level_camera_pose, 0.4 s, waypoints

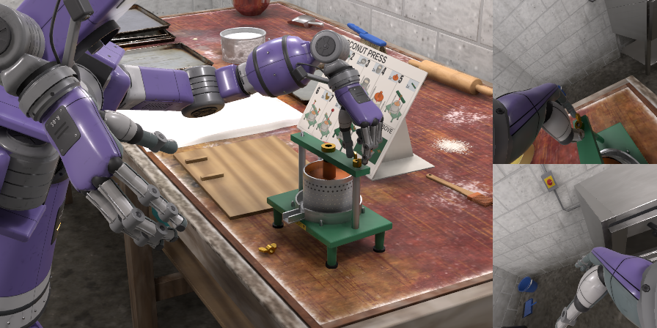R -88 354 769, 73 61 30, 10 34 -94, 96, tips 15 -12 123, 21 106 124, 4 106 125, -13 107 122. L 205 644 1512, 0 100 0, -58 0 82, 14, tips 15 -26 125, 15 -68 126, 6 -43 72, -10 -40 66. Base. Camera 1678, -1 40 92, 100 3 0
R478588442573561530510534406096t500500500i500500500m500500500r500500500 L551661628500600500442500582014t500500500i500500500m500500500r500500500 B500500500

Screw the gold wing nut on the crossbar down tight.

L551650628500600500437500577015t499500500i500501500m500500501
